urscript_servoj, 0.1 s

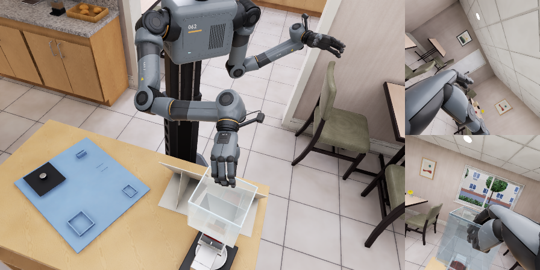R joints 45 27 -31 87 -13 -85 88, 745 -217 474, 53 -6 -85, 57 -71 41, 0, tips 17 43 121, 24 58 124, 6 55 123, -13 53 121. L joints -4 -5 76 123 -89 72 -148, 342 485 541, 82 -56 13, -57 -82 1, 96, tips 17 13 122, 29 -106 123, 6 -107 125, -18 -107 121. Torso joints 941. Base. Camera 1077 -512 1105, -60 34 -73, 43 90 7
servoj([0.7834, 0.4736, -0.5407, 1.5233, -0.2223, -1.4762, 1.5297]) # right
rq_move(255) # right
set_thumb([0.017, 0.043, 0.121]) # right
set_index([0.024, 0.058, 0.124]) # right
set_middle([0.006, 0.055, 0.123]) # right
set_ring([-0.013, 0.053, 0.121]) # right
servoj([-0.0758, -0.0827, 1.3269, 2.1517, -1.5591, 1.2640, -2.5776]) # left
rq_move(0) # left
set_thumb([0.017, 0.013, 0.122]) # left
set_index([0.029, -0.106, 0.123]) # left
set_middle([0.006, -0.107, 0.125]) # left
set_ring([-0.018, -0.107, 0.121]) # left
set_torso([0.941])
set_base([0.000, 0.000, 0.0000])

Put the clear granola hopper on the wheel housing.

servoj([0.7517, 0.4866, -0.5669, 1.5291, -0.2719, -1.4260, 1.5569]) # right
set_thumb([0.021, 0.067, 0.109]) # right
set_index([0.023, 0.037, 0.114]) # right
set_middle([0.006, 0.049, 0.120]) # right
set_ring([-0.013, 0.050, 0.119]) # right
servoj([-0.0765, -0.0827, 1.3285, 2.1512, -1.5567, 1.2649, -2.5782]) # left
